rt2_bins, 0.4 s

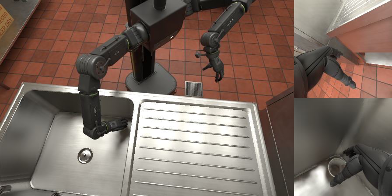R 310 -524 101, -23 9 -97, 34 94 0, 81, tips 12 -10 103, 18 88 105, 3 90 105, -11 90 102, -23 85 87. L 464 36 249, 0 0 -100, -100 0 0, 81, tips 13 10 103, 18 -89 104, 3 -90 105, -11 -90 102, -24 -88 86. Camera 623 -548 976, -34 27 -90, 63 78 -1

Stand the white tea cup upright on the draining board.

0 133 132 119 128 128 128 0 128 128 128 128 128 128 128 128 128 128 128 128 128 128 128 128 128 128 128 128 128 0 128 128 128 128 128 128 128 128 128 128 128 128 128 128 128
